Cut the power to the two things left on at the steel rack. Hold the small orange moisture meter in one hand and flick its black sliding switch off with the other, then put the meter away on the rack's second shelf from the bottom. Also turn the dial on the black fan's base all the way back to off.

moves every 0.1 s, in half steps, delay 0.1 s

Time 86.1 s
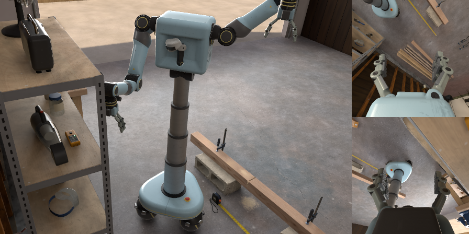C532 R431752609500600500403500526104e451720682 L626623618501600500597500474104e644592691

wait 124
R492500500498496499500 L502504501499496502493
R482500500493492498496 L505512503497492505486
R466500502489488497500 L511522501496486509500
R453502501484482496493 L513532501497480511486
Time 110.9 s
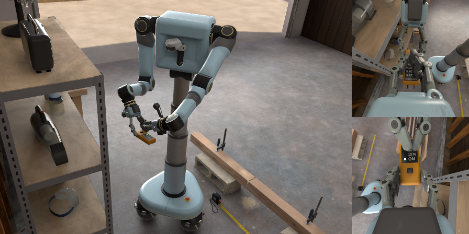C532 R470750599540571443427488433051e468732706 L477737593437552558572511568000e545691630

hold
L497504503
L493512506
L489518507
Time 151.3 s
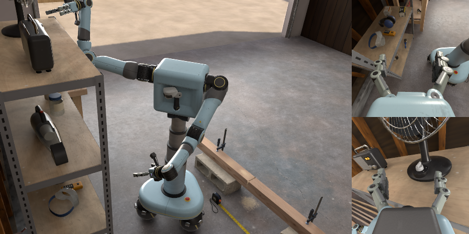C532 R342631701443504418422526556104e379703719 L474812594437552558572511568104e544772633

R525506518
R512502507 L500500500
hold
hold
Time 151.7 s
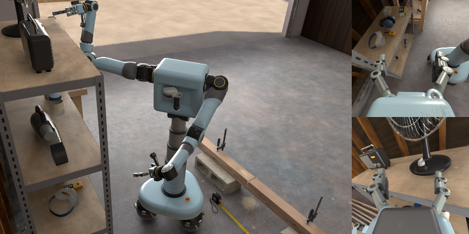C532 R349633706444500417420526555104e378708728 L474812594437552558572511568104e544772633

hold
hold
hold
hold
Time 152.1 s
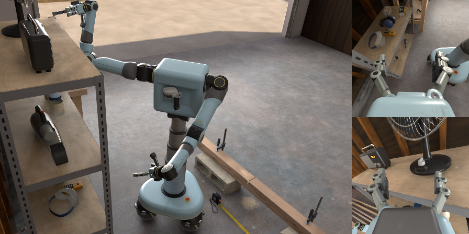C532 R348633706444500417420526554104e378708728 L474812595437552558572511568104e544772633

hold
hold
hold
hold
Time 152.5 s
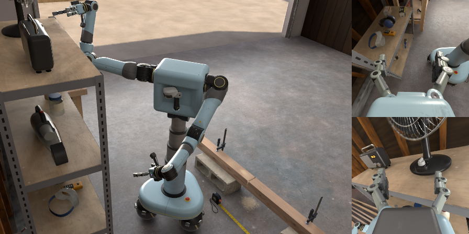C532 R348633706444500417420526554104e378708728 L474812595437552558572511568104e544772633

hold
hold
hold
hold
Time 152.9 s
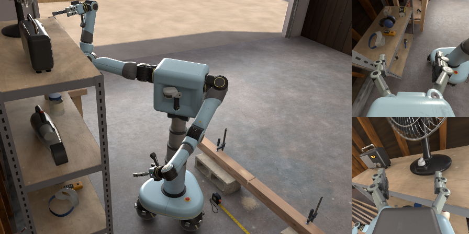C532 R348633706444500417420526554104e378708728 L474812595437552558572511568104e544772633

done
